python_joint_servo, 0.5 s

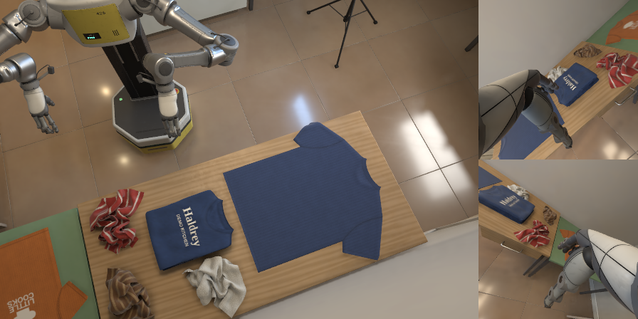R joints 63 67 -31 127 -112 100 -117, 511 -210 1173, 0 0 -100, 100 0 0, 104, tips 9 -10 133, 25 112 135, 7 113 135, -11 113 131. L joints 58 61 -30 125 61 -100 61, 623 258 1207, 0 0 -100, -100 0 0, 104, tips 9 10 133, 25 -112 135, 6 -113 135, -11 -113 131. Torso joints 782. Base. Camera 1258 423 2459, -33 6 -94, 17 99 0
right.servo_j([1.099, 1.167, -0.544, 2.208, -1.948, 1.740, -2.036])
right.gripper.move(0.104)
right.move_thumb(0.009, -0.010, 0.133)
right.move_index(0.025, 0.112, 0.135)
right.move_middle(0.007, 0.113, 0.135)
right.move_ring(-0.011, 0.113, 0.131)
left.servo_j([1.012, 1.069, -0.529, 2.178, 1.065, -1.752, 1.065])
left.gripper.move(0.104)
left.move_thumb(0.009, 0.010, 0.133)
left.move_index(0.025, -0.112, 0.135)
left.move_middle(0.006, -0.113, 0.135)
left.move_ring(-0.011, -0.113, 0.131)
torso.move(0.782)
base.move(0.000, 0.000, 0.000)

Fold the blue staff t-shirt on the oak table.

right.servo_j([1.100, 1.166, -0.544, 2.208, -1.948, 1.741, -2.036])
left.servo_j([1.012, 1.069, -0.528, 2.179, 1.066, -1.753, 1.066])
base.move(0.043, 0.097, 0.026)
